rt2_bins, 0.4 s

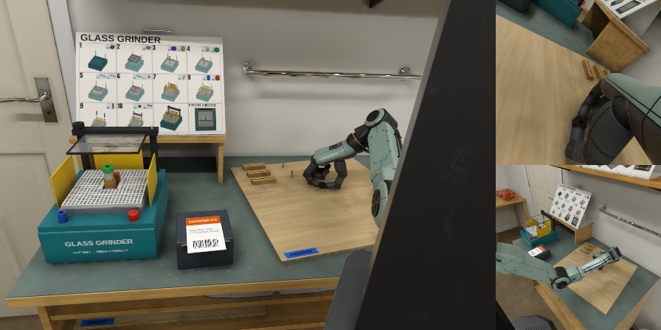R 612 281 9, -1 5 -100, -24 97 5, 9, tips 22 35 128, 24 74 130, 8 52 88, -13 48 78. Base. Camera -291 122 509, 81 38 -44, 44 -90 5

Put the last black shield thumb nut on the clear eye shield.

0 128 128 133 128 128 128 255 128 131 128 129 125 128 128 128 125 128 128 125 128 128 128
